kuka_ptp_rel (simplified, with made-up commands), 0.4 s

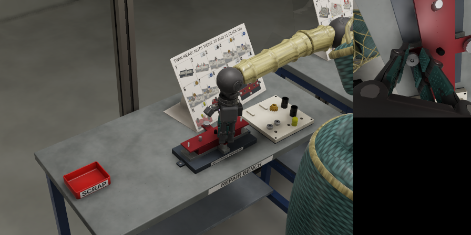R joints 104 44 80 126 -82 -84 -152, 572 -89 93, 0 0 -100, 80 -60 0, 21. Torso joints 612. Base. Camera -318 967 1211, 59 -54 -60, -68 -73 0

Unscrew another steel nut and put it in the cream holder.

PTP_REL {A1 0.05, A2 0.07, A3 -0.01, A4 0.06, A5 0.09, A6 0.13, A7 0.31}
GRIP(30.7)
